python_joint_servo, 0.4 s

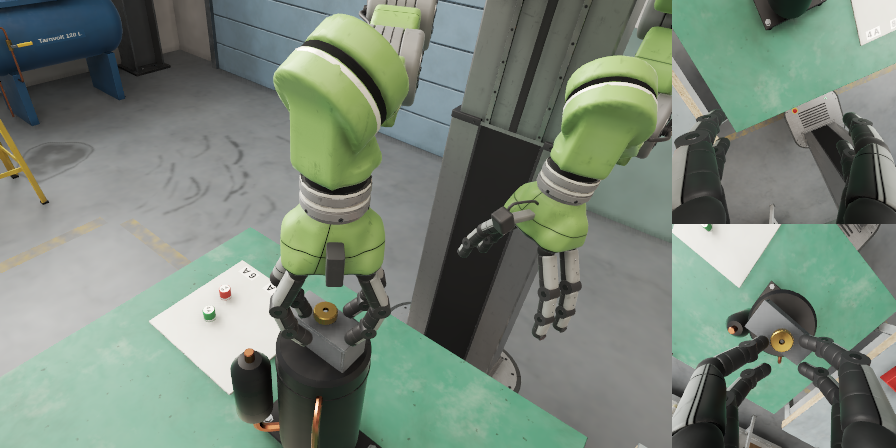R joints -28 38 31 43 59 -146 -47, 587 71 285, 0 0 -100, -68 73 0, 33, tips 18 -24 147, 18 24 147, -18 24 147, -18 -24 146. L joints 1 -56 77 96 67 -150 129, 342 180 237, 7 -8 -99, -41 -91 5, 126, tips 18 74 147, 18 -74 147, -18 -74 147, -18 74 147. Torso joints 779. Base. Camera 835 269 659, -62 -49 -61, -65 76 5
right.servo_j([-0.486, 0.670, 0.537, 0.744, 1.023, -2.545, -0.813])
right.gripper.move(0.033)
right.move_thumb(0.018, -0.024, 0.147)
right.move_index(0.018, 0.024, 0.147)
right.move_middle(-0.018, 0.024, 0.147)
right.move_ring(-0.018, -0.024, 0.146)
left.servo_j([0.011, -0.977, 1.349, 1.681, 1.169, -2.615, 2.259])
left.gripper.move(0.126)
left.move_thumb(0.018, 0.074, 0.147)
left.move_index(0.018, -0.074, 0.147)
left.move_middle(-0.018, -0.074, 0.147)
left.move_ring(-0.018, 0.074, 0.147)
torso.move(0.779)
base.move(0.000, 0.000, 0.000)

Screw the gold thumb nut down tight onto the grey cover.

right.servo_j([-0.494, 0.667, 0.513, 0.786, 1.042, -2.573, -1.055])
right.move_thumb(0.018, -0.025, 0.147)
right.move_ring(-0.018, -0.024, 0.147)
left.servo_j([0.011, -0.977, 1.349, 1.679, 1.170, -2.615, 2.259])
